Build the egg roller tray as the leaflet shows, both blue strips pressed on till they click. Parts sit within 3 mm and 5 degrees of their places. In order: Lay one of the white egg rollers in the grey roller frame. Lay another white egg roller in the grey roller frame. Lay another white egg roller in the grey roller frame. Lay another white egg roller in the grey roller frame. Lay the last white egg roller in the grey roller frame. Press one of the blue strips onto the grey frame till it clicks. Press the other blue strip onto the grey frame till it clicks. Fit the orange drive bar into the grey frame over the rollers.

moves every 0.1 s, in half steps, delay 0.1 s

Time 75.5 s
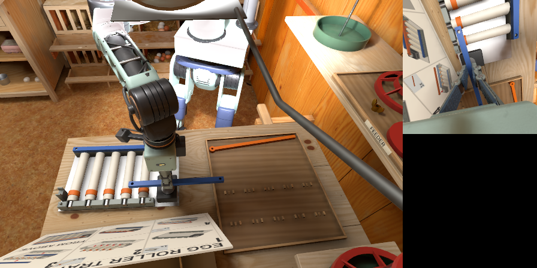C551 R480640322501600500493500600013e445572403

R373502474e494506508
R377502475e503504495
R384502475499502502500e511506488
R403510477
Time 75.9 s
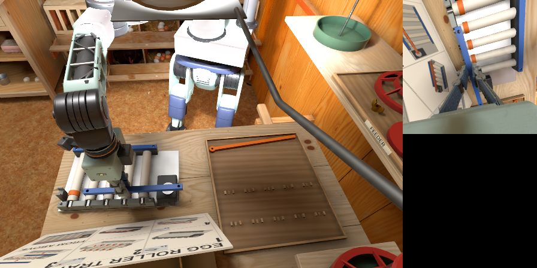C551 R453640316501600501493499600013e444573403

R428520482
R461524489
R486524496
R499514498
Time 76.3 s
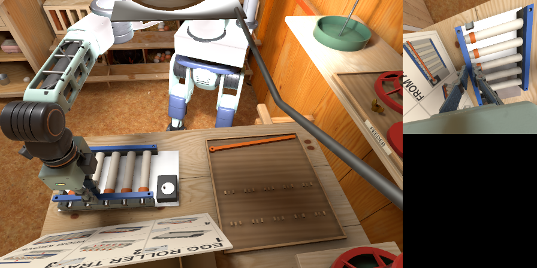C551 R436644313501600500494500600013e448575400

hold
R502500499
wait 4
R502502499
R502506499
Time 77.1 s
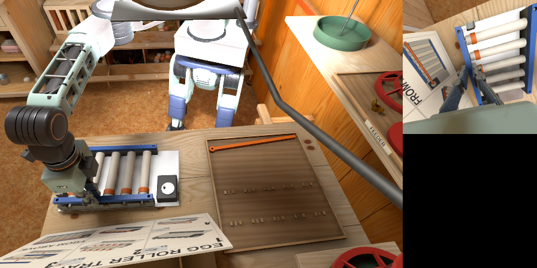C551 R436645313500600500494500600013e448576400

R502512499
R500514500
R500510500
hold
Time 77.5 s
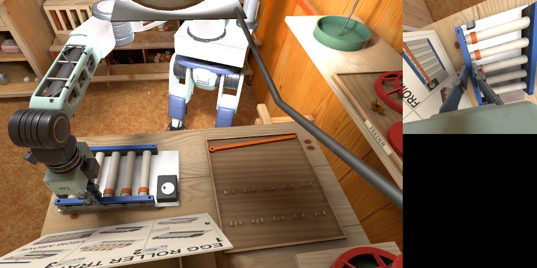C551 R437648312500600500494500600013e448577400

hold
hold
R500508500
R500516500
R500522500
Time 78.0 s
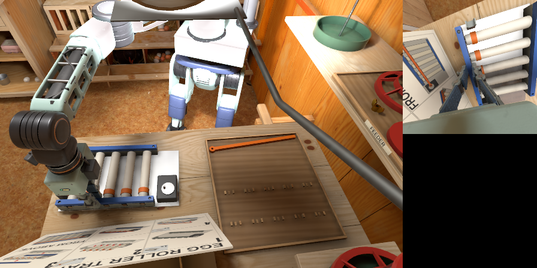C551 R437648312500600500494500600013e448577400

R500530500
hold
hold
R500512500
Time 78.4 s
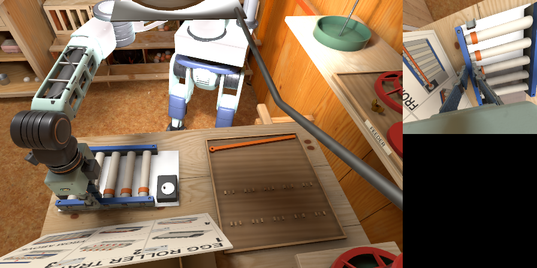C551 R436649312500600499494501600013e448577399

R500496500
R500494500
hold
hold
R500498500
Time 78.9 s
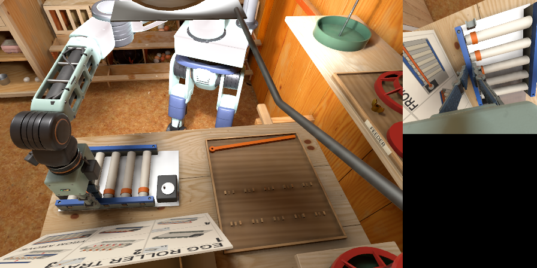C551 R436649312500600500494500600013e448577400

hold
hold
hold
R500500500
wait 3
R500500500500500500510
R500500500500500500509
hold
hold
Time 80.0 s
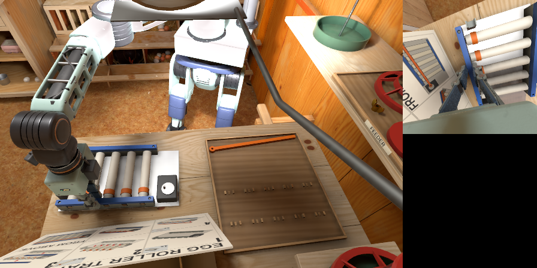C551 R436649312500600500494500600021e448577400

R500496500
R500482500
R500468500
R502458501
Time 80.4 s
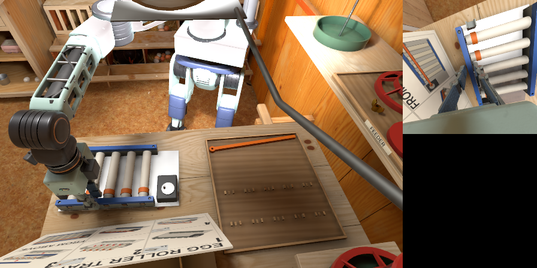C551 R436647312500600500494500600022e448576400

R510460505
R530472516
R555484529500498500500e470494530
R580494542500496500500
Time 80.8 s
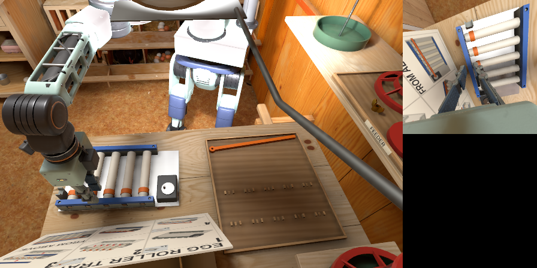C551 R440639314500600500494500600022e446571402

R597498550499496498500
R604498554501496498500
R609500555501496498500e484496522
R611500556501496498500e490500514
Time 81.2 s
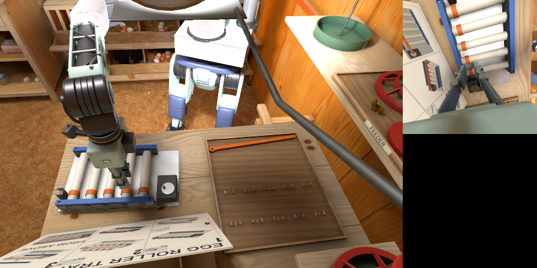C551 R459638324499600499491501600022e439569410

R609500556501496498500e497494505
R609500556501494498500e502490499
R609500556501494498500e506498492
R609498555501496498500e512498484
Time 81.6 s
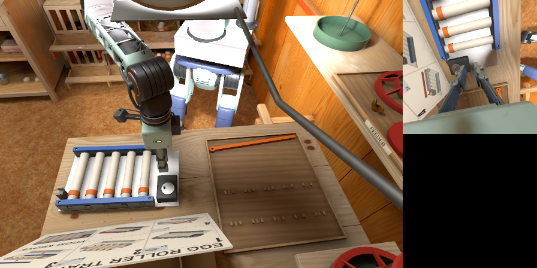C551 R483638337499600499487501599022e437567413

R609500555502496499500e520494475
R611500556502494499500e524496470
R611500556501494498500
R607500555501496498500
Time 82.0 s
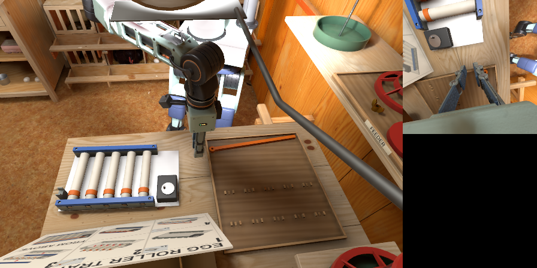C551 R506638349499600499484501599022e441566408

R607502555501496498500e543498455
R599508549501496498500e547504454
R584518541501496498500e542508460
R557534529e532518469
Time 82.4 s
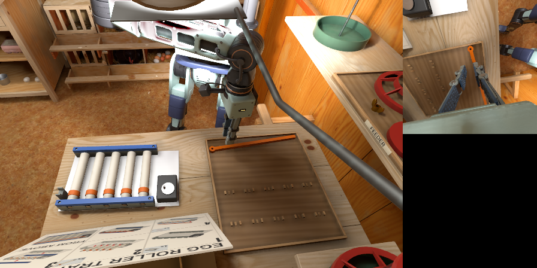C551 R529639361499600499481501598022e450565399

R533546519
R515542508
R502528501
R500512500
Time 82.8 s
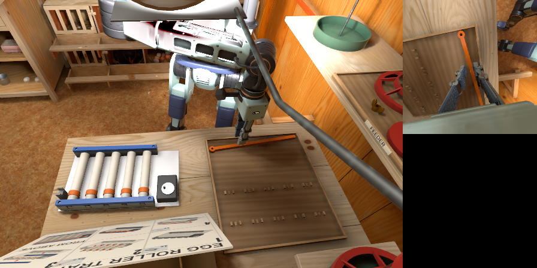C551 R538647366500600499480501598022e455568394

hold
R500500500
hold
hold
R500502500
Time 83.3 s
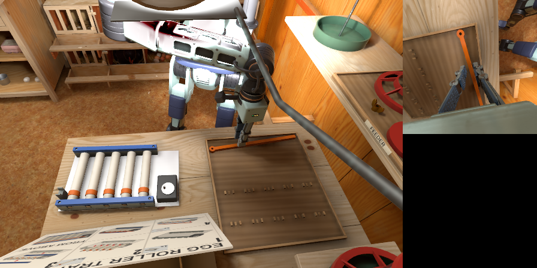C551 R538649366500600499480501598022e455569394

R500512500
R499524498
R499528498e501520498
R500524500e503522497
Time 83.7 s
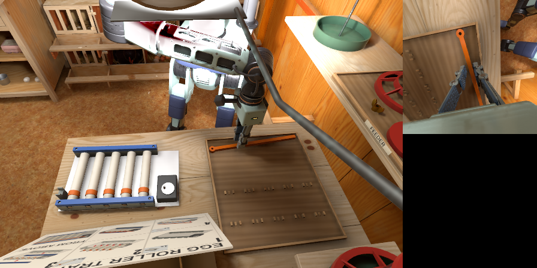C551 R538652365500600499480501598022e455570394

R500514500e500510500
hold
hold
hold
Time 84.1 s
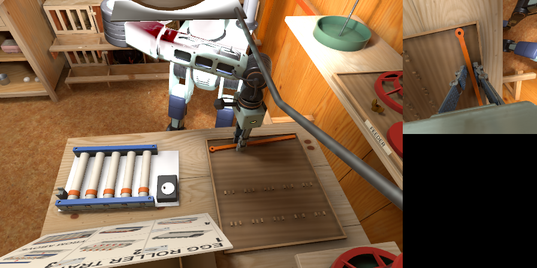C551 R538655365500600499480501598022e455573394

R501500502500500500478
hold
R500500500
hold
hold
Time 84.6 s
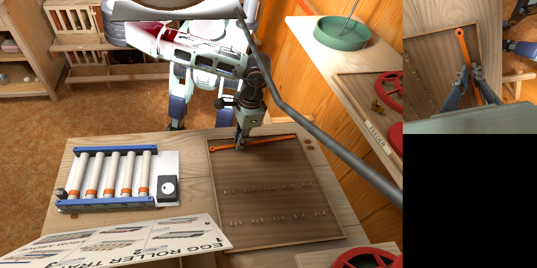C551 R538655366500600499480501598012e455572394

hold
hold
hold
R500486500
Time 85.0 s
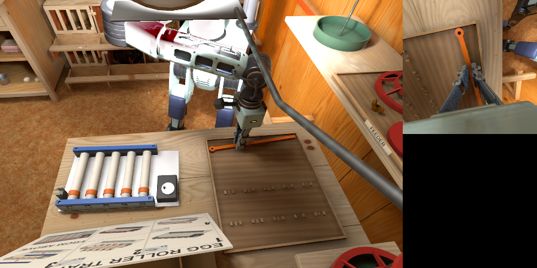C551 R538655365500600499480501598011e455572394

R498470501
R496452499500504500500e495476506
R489440499502512499500e491472511
R476442497502528499500e484472517
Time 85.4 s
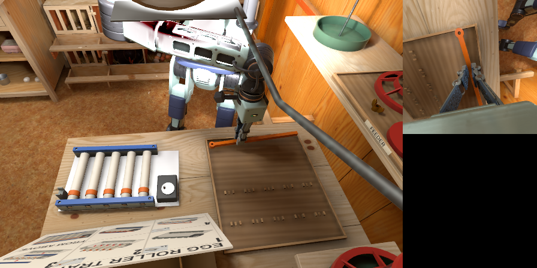C551 R537647365500600499482501598011e454569395

R463456497500544500500e475474527
R453472498500556500500e470478532
R449486499502560499500e469486535
R447494497502562499500e471490534
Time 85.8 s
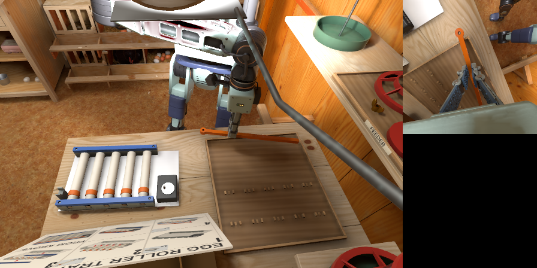C551 R529639365500600499517500599011e449563400

R446498496501562502500e471490534
R448500495501560502500e473488533
R448500495500562500500e473490535
R448500493500562500500e473492535
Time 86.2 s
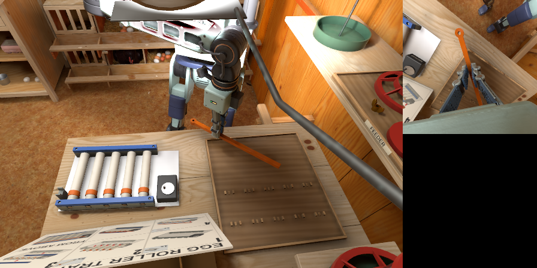C551 R517638364500600500560500580011e442561408

R447500491500562500500e478494532
R448500489500562500500e480492531
R448500487500562500500e480494531
R447500483500560500500e487492525
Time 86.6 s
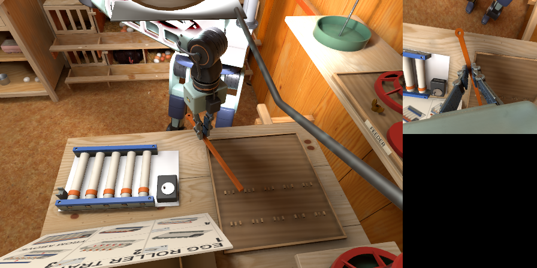C551 R506638362500600500590500544011e437560415

R447500478500562500500e488492522
R449500476500562500500e489494520
R450500473499560502500e492494515
R449500470499558502500e497494509
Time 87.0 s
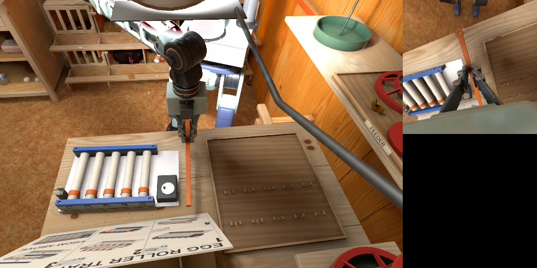C551 R494638357500600500600500499011e434558420

R450500465500558500500e499494504
R450500461500560500500e499498502
R452500458498558501500
R451500456498558501500
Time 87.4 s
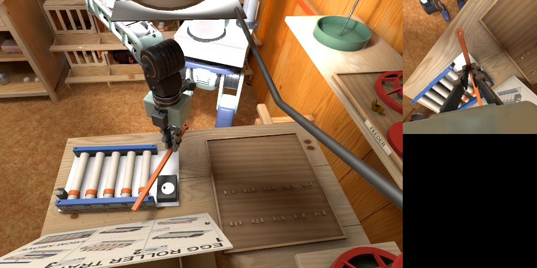C551 R483638349500600500590500455011e434558421

R452500452498556501500e507502488
R452500452500556500500e509504483
R451500448500558500500e512506478
R454500447499556502500e515504474
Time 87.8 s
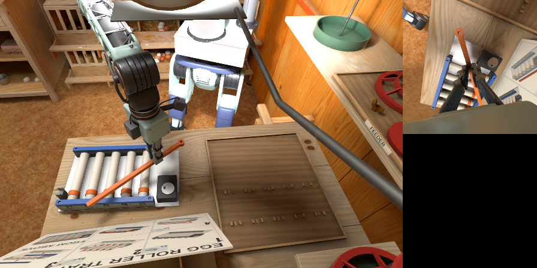C551 R473638339501600501562500422011e435558418

R454502447499554502500e517504474
R457502448499552502500e518508471
R458502452498548501500
R465504461498540501500
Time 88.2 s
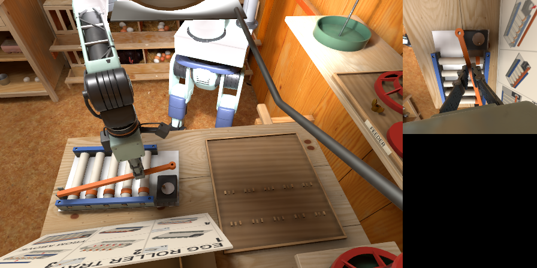C551 R463639327500600501526501403011e439560412

R474508470498530501500
R486512481499518502500
R493516492
R499510498
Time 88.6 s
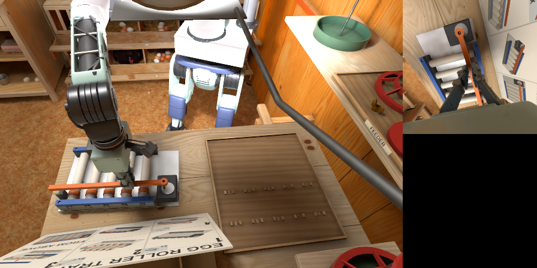C551 R458641321500600500506500400011e442561408

hold
R500500500
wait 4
R500502500
R500506500
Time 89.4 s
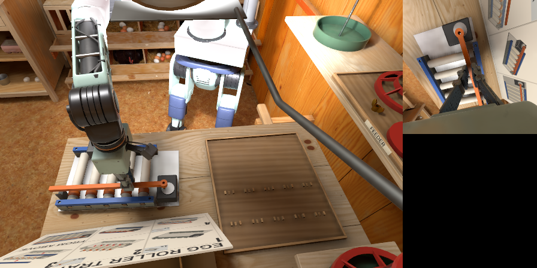C551 R458642321500600500507500400011e442562407

R500512500
R500518500
R500522500
R501520502
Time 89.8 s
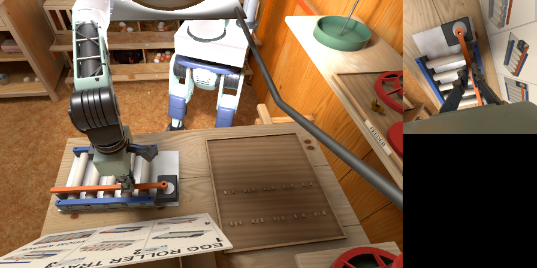C551 R458644321500600500507500400011e442563407

hold
R500502500500500500500
hold
hold
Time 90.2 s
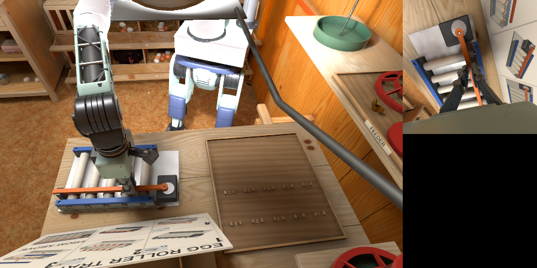C551 R458647321499600500506500400011e442564407

R500500500499500498510
R500500500499500498509
hold
hold
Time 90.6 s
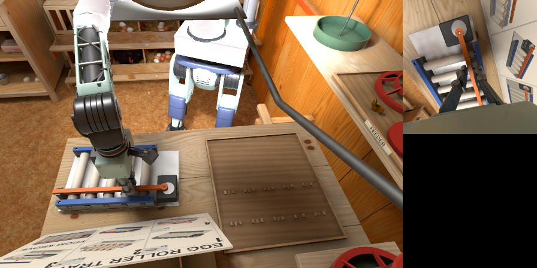C551 R458647321500600500506500400021e442564407

R500494500
R500484500e500496500
R500464500e500492500
R500444500
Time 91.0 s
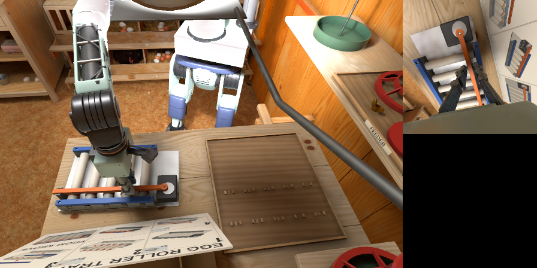C551 R458644321500600500506500400020e442563407

R498432501501500502540
R498432501
R500446500
R500466500e502490501
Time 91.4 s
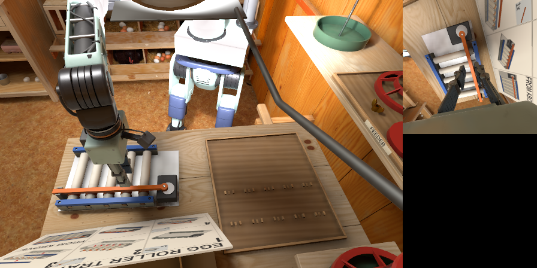C551 R458630321499600500506500400032e443557408

R502482499
R500494500
hold
hold
